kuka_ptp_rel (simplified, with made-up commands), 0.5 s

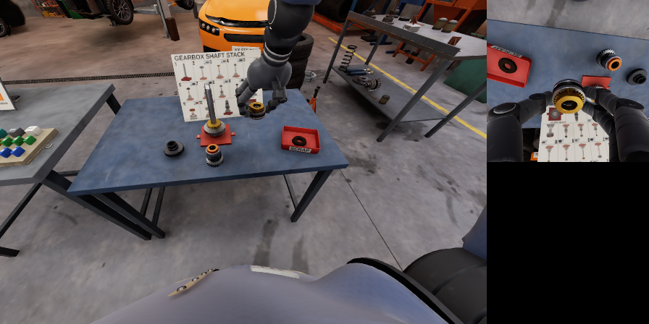R joints 137 36 -110 135 -65 12 95, 599 -85 226, 33 12 -93, -10 99 9, 49, tips 0 -36 176, 15 35 178, -15 35 177. Torso joints 495. Base. Camera 131 -10 525, 63 -4 -77, -6 -100 0

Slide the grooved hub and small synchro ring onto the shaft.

PTP_REL {A1 0.92, A2 -8.03, A3 1.83, A4 -12.40, A5 -0.64, A6 5.76, A7 -3.07}
GRIP(34.2)
SET_torso({t1 -0.8})
